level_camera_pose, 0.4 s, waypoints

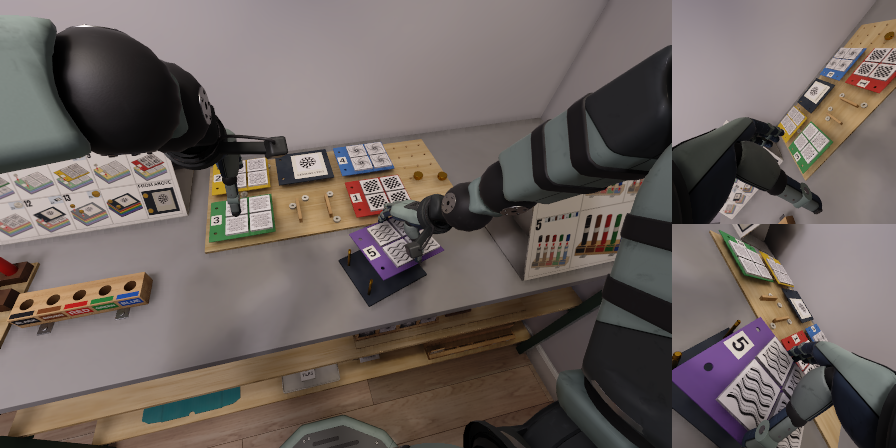R 128 492 364, -1 100 -2, -49 1 87, 81, tips 12 -20 98, 18 96 100, 3 98 101, -13 108 93. L -148 304 323, 0 100 0, 21 0 -98, 81, tips 13 10 103, 18 -89 104, 3 -89 105, -11 -90 102. Base. Camera 1374, 0 77 63, 100 0 0
R532623341499600498451501587081t500500500i500500500m500500500r500500500 L463576331500600500521500402081t500500500i500500500m500500500r500500500 B500500500

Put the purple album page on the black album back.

R533623341499600498451502587081t500508503i500495502m500495501
